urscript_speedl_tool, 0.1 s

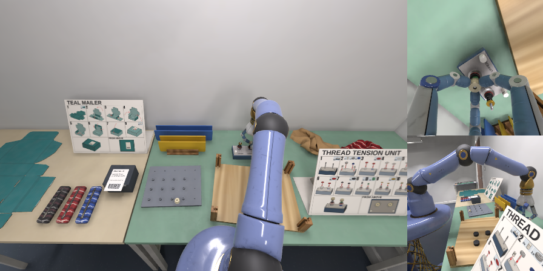R 258 712 675, 1 100 -1, -90 0 -44, 19, tips 0 -18 132, 15 8 132, -15 9 132. Base. Camera 789, 0 69 72, 100 0 0

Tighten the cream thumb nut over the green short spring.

speedl(in_tool([0.000, 0.000, 0.000, -0.04, -0.01, 1.97]), a=5)
rq_move(249)
set_thumb([0.000, 0.011, -0.007])
set_index([0.000, 0.000, 0.000])
set_middle([0.000, 0.000, 0.000])
set_base([0.000, 0.000, 0.00])
